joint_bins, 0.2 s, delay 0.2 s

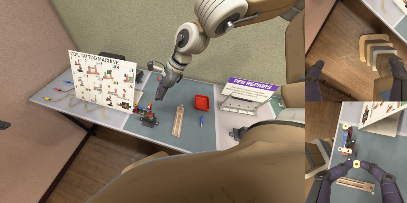R joints 124 39 -108 129 -58 14 -145, 340 -157 1018, 12 31 -94, 86 -50 -6, 11, tips 0 -13 146, 0 14 146. L joints 163 38 -124 119 -82 54 -113, 283 298 1166, 0 0 -100, 0 -100 0, 126, tips 0 75 146, 0 -74 147. Torso joints 497. Base. Camera 89 -28 1357, 55 -23 -81, -38 -92 0

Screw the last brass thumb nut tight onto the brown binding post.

124 127 127 129 131 123 118 0 128 127 129 128 130 129 128 128 128 128 128 128 128 255 128 128 128 128 128 128 128 128 128 128
